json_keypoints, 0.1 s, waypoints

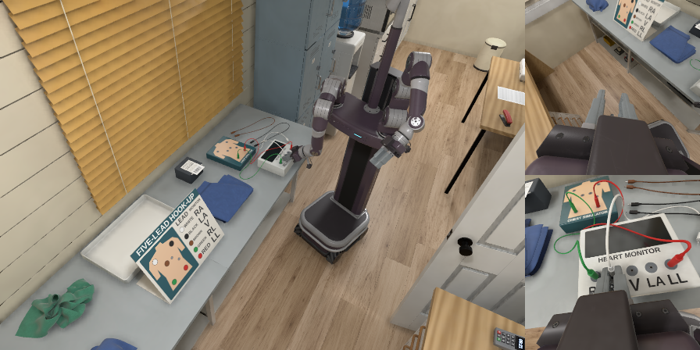R 368 -226 871, 25 -73 -64, -95 -32 0, 10. L 430 326 1255, 70 -18 -69, -45 -86 -23, 28. Base. Camera 1555 780 2253, -50 -50 -70, -73 68 4
{"right": {"points": [338.2, -138.8, 948.0, 382.3, -221.2, 871.1, 353.5, -230.9, 871.0]}, "left": {"points": [345.3, 348.1, 1337.7, 418.9, 305.8, 1249.6, 440.4, 347.0, 1260.7]}, "base": [0.0, 0.0, 0.000]}

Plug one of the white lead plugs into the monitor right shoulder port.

{"right": {"points": [338.3, -138.1, 948.0, 387.9, -218.9, 871.7, 349.6, -231.9, 871.2]}, "left": {"points": [344.9, 348.8, 1337.8, 418.2, 306.5, 1249.5, 439.9, 347.6, 1260.7]}, "base": [-0.2, -0.3, 0.001]}
